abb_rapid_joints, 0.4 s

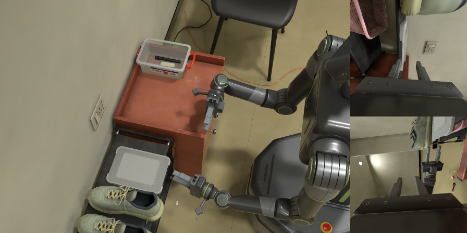R joints 14 -1 92 88 -84 16, 483 3 568, 5 100 0, 0 0 -100, 35. L joints -5 -1 87 117 -16 -28, 560 189 437, 97 -23 0, 0 0 100, 41. Torso joints 343. Camera 366 824 1956, 15 -51 -85, -97 -25 -2
T_ROB_R: MoveAbsJ [14.3,-1.3,92.0,87.5,-83.8,16.0], vmax, fine, tool0;
T_ROB_R: g_MoveTo 35.0;
T_ROB_L: MoveAbsJ [-4.6,-0.7,87.3,116.8,-16.3,-28.4], vmax, fine, tool0;
T_ROB_L: g_MoveTo 40.6;
Set_torso [343.5];

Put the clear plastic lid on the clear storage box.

T_ROB_R: MoveAbsJ [14.3,-1.3,92.0,87.5,-83.8,15.9], vmax, fine, tool0;
T_ROB_L: MoveAbsJ [1.7,0.3,77.0,133.8,-16.8,-44.7], vmax, fine, tool0;
T_ROB_L: g_MoveTo 25.9;
